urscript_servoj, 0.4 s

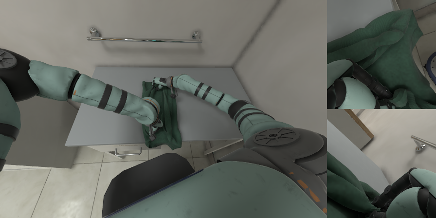R joints 35 47 -35 89 92 -30 -26, 575 -166 217, 32 35 -88, 61 64 47, 0, tips 14 27 105, 18 40 105, 3 38 105. L joints 107 15 -107 106 96 -56 53, 305 -65 217, -10 46 -88, -20 86 47, 0, tips 12 -32 105, 18 -41 105, 2 -40 105. Torso joints 233. Base. Head -22 52. Camera 133 -30 732, 46 -23 -86, -37 -93 5
servoj([0.6091, 0.8169, -0.6077, 1.5562, 1.6052, -0.5296, -0.4602]) # right
rq_move(255) # right
set_thumb([0.014, 0.027, 0.105]) # right
set_index([0.018, 0.040, 0.105]) # right
set_middle([0.003, 0.038, 0.105]) # right
servoj([1.8689, 0.2597, -1.8623, 1.8419, 1.6774, -0.9723, 0.9251]) # left
rq_move(255) # left
set_thumb([0.012, -0.032, 0.105]) # left
set_index([0.018, -0.041, 0.105]) # left
set_middle([0.002, -0.040, 0.105]) # left
set_torso([0.233])
set_base([0.000, 0.000, 0.0000])
set_head([-0.3798, 0.9002])

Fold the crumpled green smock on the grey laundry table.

servoj([0.6133, 0.8182, -0.6124, 1.5586, 1.5851, -0.5292, -0.4464]) # right
rq_move(223) # right
set_thumb([0.013, 0.021, 0.104]) # right
set_index([0.018, 0.057, 0.106]) # right
set_middle([0.003, 0.055, 0.105]) # right
servoj([1.8679, 0.2621, -1.8602, 1.8392, 1.6951, -0.9743, 0.9112]) # left
rq_move(238) # left
set_thumb([0.013, -0.025, 0.104]) # left
set_index([0.018, -0.055, 0.106]) # left
set_middle([0.002, -0.056, 0.106]) # left
set_base([0.000, 0.000, -0.0005])
set_head([-0.3768, 0.8997])
